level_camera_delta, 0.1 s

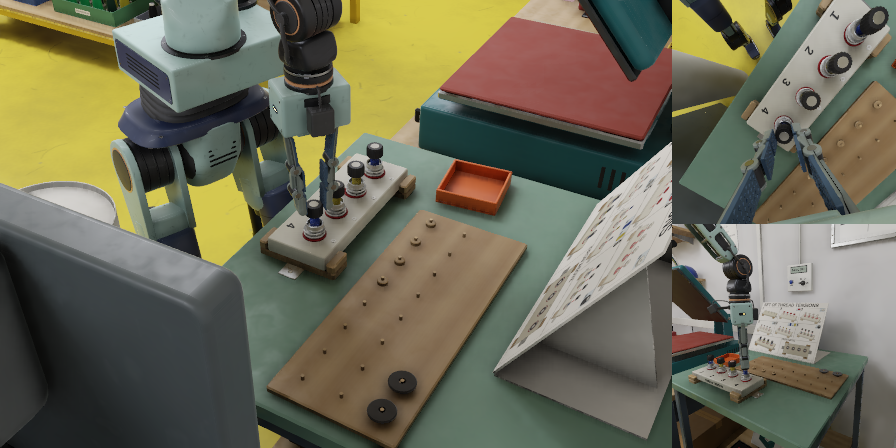R -41 666 937, 0 100 0, 93 0 37, 26. Base. Camera 771, -1 61 79, 100 1 0

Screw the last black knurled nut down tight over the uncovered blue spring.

R500500500500555500494
